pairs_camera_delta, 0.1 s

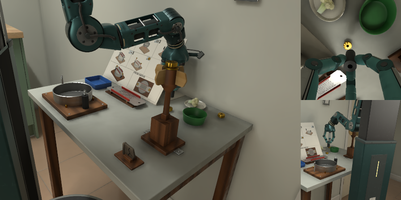R 82 -56 839, -6 91 42, -46 34 -82, 18, tips 0 -19 152, 14 8 152, -14 8 152. Base. Camera 411, 7 -90 -42

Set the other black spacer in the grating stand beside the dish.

position x=-69 y=-21 z=+15 rotation rx=+1.1 ry=-10.5 rz=-4.3 grip=-15 thumb thumb_x=+0 thumb_y=+10 thumb_z=-4 index index_x=-12 index_y=-8 index_z=-7 middle middle_x=+12 middle_y=-8 middle_z=-7 | base forward=+0 left=+0 turn_left=+0.0
